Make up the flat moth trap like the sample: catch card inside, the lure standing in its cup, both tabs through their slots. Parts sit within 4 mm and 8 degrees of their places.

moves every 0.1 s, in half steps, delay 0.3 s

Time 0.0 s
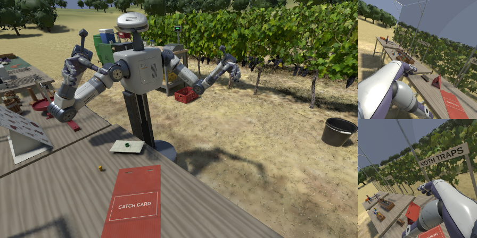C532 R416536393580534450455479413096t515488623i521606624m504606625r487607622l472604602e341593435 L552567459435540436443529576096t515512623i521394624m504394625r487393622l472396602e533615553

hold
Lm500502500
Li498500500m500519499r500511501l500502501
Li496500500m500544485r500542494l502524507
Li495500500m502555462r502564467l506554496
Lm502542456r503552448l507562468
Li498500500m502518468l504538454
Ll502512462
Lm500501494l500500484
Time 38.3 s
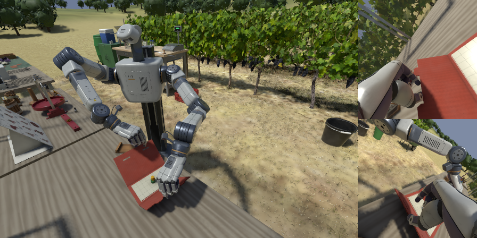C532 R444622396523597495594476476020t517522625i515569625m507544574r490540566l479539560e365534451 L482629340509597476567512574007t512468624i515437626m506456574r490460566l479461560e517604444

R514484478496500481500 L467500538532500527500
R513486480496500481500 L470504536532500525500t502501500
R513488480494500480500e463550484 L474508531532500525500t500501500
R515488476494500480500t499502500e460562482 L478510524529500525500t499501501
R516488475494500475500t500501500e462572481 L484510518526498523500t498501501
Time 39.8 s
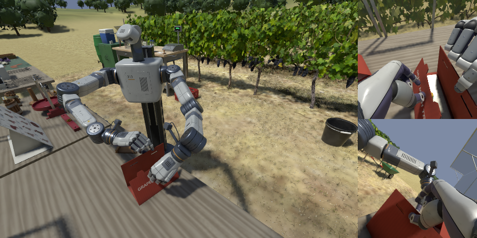C532 R458615378566573484571432482016t515525624i515569625m507544574r490540566l479539560e353574442 L466628359461585534564498577009t515470625i515437626m506456574r490460566l479461560e508601439

R503504495499500494500t499500500 L497504501503500502500
R510508485497500486500 L496508502508500505500t501500500
R513514480496500481500 L495510504509502508500
R512514481496500481500 L495510504
R510512485495500485500 L495506504503500502500
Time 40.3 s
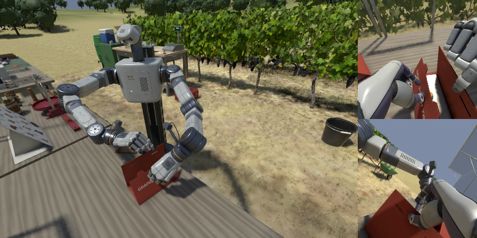C532 R458615377567572483570430482018t516524624i515569625m507544574r490540566l479539560e353576442 L466628359460585535564498577008t514470624i515437626m506456574r490460566l479461560e508601439

R509506489t499500501 L495504504t501500501
R507504493
hold
Rt499500500
hold
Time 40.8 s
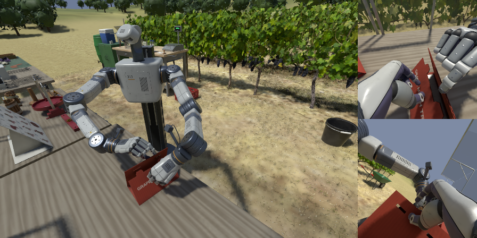C532 R461617373576562480560421485017t515524624i515569625m507544574r490540566l479539560e357587441 L465630360457581539564497577008t514470624i515437626m506456574r490460566l479461560e507601439

hold
L499502502
L498502503t502500500
R502502497
R506504494t500500499
R507506493
R507506493 L500502500
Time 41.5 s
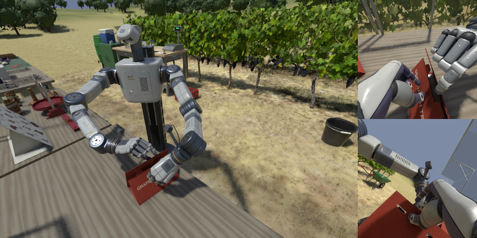C532 R462617373576562480560421485017t515524625i515569625m507544574r490540566l479539560e357587441 L464630361458582539564497577008t515469625i515437626m506456574r490460566l479461560e507602439

R506504494
R506504494 L501500498
R507506493 Lt501501500
R507506493 L502500497
R504506493
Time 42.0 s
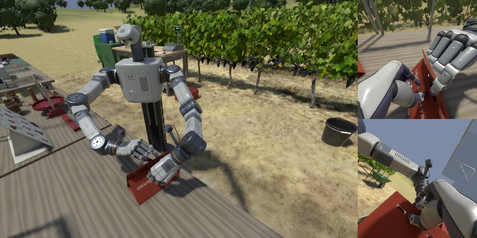C532 R463618371576562480560421485018t515524624i515569625m507544574r490540566l479539560e360588441 L464630361457582539564497577008t515469624i515437626m506456574r490460566l479461560e507602439

R505506496t500501501
Lt500501500
R502504497
hold
Rt499499500
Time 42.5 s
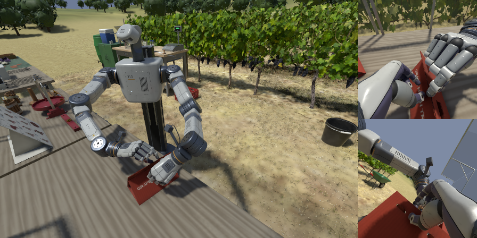C532 R464619370576562480560421485017t515525624i515569625m507544574r490540566l479539560e363589441 L465630360458582539564497576008t515469624i515437626m506456574r490460566l479461560e506601439

Rt498499500
R501500503 L503500495
R494494510t498498500 L512496489
R485488516 L519490481
R482484522t501499500 L521488482
R473480521502500501500t501493500i500507500 L528478494495500497500t500511500i500488500
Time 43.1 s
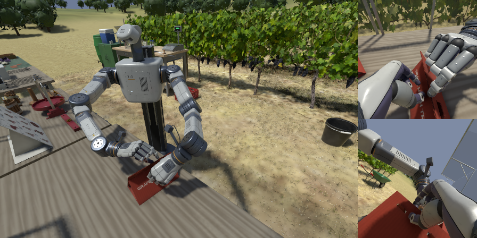C532 R464619370576562480560422485016t515525625i515569625m507544574r490540566l479539560e363589441 L465630360457581540564497576008t515470624i515437626m506456574r490460566l479461560e506601438

R459472517507500504500 L543466511489500491500t500513500i500487500
R448466515510500506500 L559456523484500488500
R443464516509500508500 L561450531482500487500e581520537
R441464515509500508500 L560448533482500487500
R439464514511500509500 L558450532484500485500
